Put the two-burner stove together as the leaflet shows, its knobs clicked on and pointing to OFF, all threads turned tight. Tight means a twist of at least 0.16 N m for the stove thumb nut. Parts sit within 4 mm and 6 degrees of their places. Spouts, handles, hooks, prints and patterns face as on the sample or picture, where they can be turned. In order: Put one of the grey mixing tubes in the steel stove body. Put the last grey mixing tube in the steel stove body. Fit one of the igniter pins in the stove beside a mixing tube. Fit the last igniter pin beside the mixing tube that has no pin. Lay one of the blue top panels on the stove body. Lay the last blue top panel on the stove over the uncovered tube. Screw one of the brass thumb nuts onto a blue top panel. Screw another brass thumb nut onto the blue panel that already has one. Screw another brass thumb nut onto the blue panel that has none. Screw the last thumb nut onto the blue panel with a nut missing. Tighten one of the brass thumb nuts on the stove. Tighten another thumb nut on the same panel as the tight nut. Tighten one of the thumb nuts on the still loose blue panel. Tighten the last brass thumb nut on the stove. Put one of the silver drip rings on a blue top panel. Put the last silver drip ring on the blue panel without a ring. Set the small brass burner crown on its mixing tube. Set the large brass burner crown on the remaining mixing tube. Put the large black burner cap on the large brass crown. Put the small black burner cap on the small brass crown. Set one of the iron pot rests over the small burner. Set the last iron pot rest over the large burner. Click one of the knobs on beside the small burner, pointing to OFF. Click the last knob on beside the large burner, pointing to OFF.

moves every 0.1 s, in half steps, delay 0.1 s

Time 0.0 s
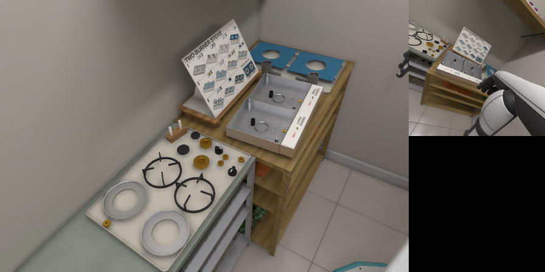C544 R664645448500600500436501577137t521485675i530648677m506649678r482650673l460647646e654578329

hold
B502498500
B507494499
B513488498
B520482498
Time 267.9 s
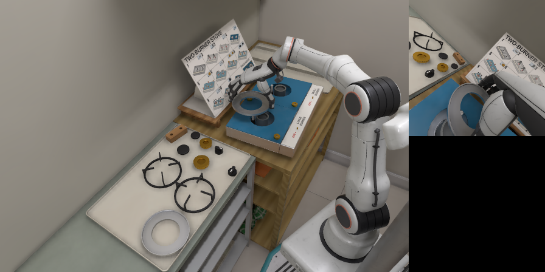C544 R535701507499600500408499539137t521477671i530656673m506656674r482651672l461648645e593619400

R577490573502518498500
R577492573502518498500t499506501i499490503m500497500
R575494569502516498500
R575494569502516498500
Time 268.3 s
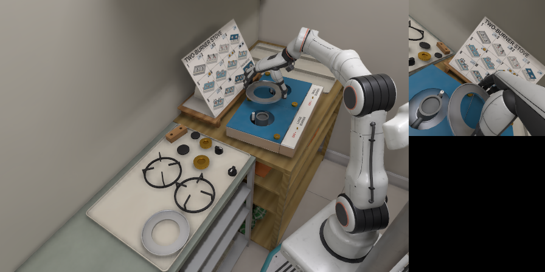C544 R552700524499600500414499552137t521477670i530656673m506657674r482651672l461648645e596622409

R568498564502516500500
R560502556502514500500
R543508541502510498500
R524510522502506498500
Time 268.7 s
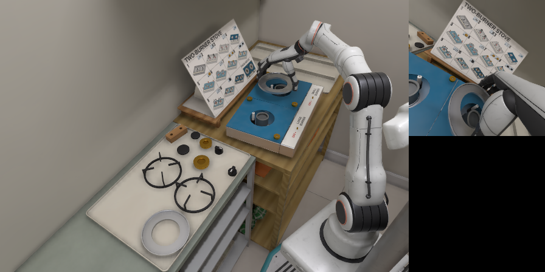C544 R567700538499600500421499561137t521477670i530656673m506657674r482651672l461648645e600627418

R509506507
hold
R500496498502500500500
hold
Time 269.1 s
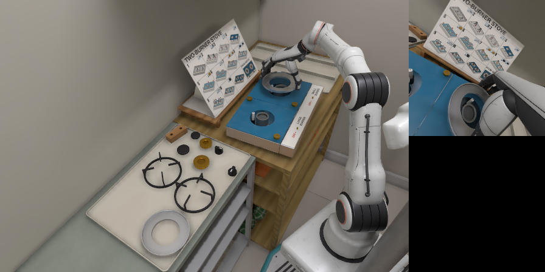C544 R570702541500600500423500563137t521477670i530656673m506657674r482651672l460648645e600629421

hold
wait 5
R498496496
hold
hold
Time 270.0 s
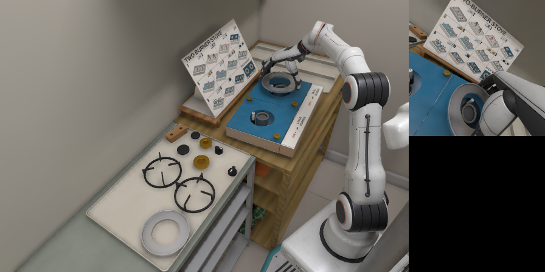C544 R570702541500600501423499563137t521477670i530656673m506657674r482651672l460648645e600629420

hold
R500506496502500500500
R500516494
R502522494502500500500t499505501r500499500
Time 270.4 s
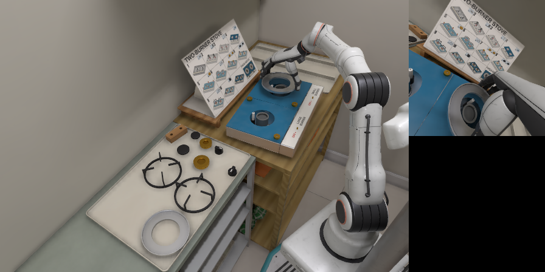C544 R570704541500600502423499563137t521477670i530656673m506657674r482651672l460648645e600628420

R502520496502500500500
R504516496
R504512496
R504508496
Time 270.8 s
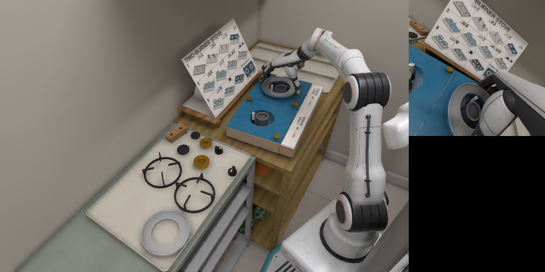C544 R570709540500600502423499563137t521477670i530656673m506656674r482650672l460648645e600628420

R502508496
R502508498
R502506498
R500502498
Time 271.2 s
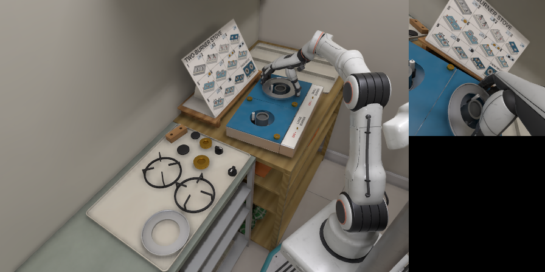C544 R571711540500600502423498563137t521477670i530656673m506656674r482650672l460648645e601628420

Ri499490503m501497500r500497501
hold
hold
Rr501500500
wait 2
R500502496t499503501i499495502m500499501r500499500
Rt500499500i500499500m500499500
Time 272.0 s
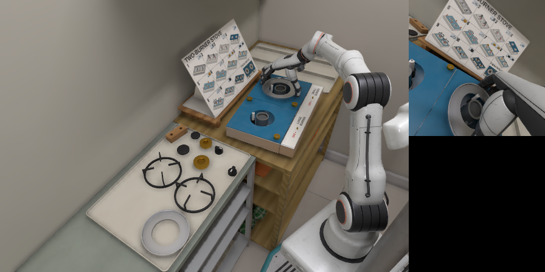C544 R571711540500600503423498564137t521476670i530656673m506656673r483650672l460648645e601628420

Rt500499499i500501499m500501499r500501500l500501499
Rt500498499i500502499m500502499r500502499l500502499
Rt500498498i500502498m500503498r500503499l500503498
R502500498t502497498i500503498m500503498r500503498l500503498
